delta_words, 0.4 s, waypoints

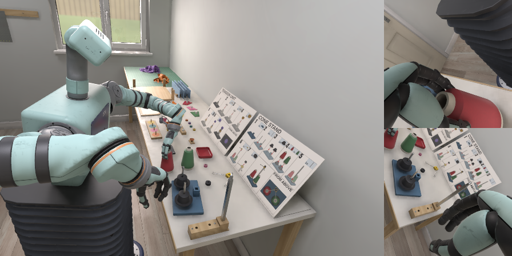R -60 390 385, 0 100 0, 67 0 74, 22, tips 13 22 105, 20 57 105, 5 57 105. L -70 605 892, 0 100 0, 19 0 98, 41, tips 12 -11 105, 20 -65 105, 6 -65 105. Base. Camera 701, 4 46 89, 100 -8 0

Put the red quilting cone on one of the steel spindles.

R right 0 open 1t500500500i500500500m500500500 L right 6 up 59 near 9 close 15t501481497i499510498m500510497 B500500500
